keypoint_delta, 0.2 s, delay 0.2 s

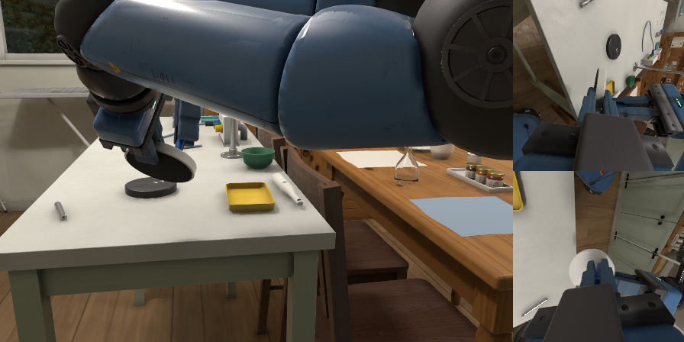R -99 114 620, 1 82 -57, 40 -53 -75, 12. L -141 123 575, -3 65 76, 22 -74 64, 15. Camera 266, 0 26 97, 100 0 0

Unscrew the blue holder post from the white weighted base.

R519493485454499515466533549 L501498498497509493504487512
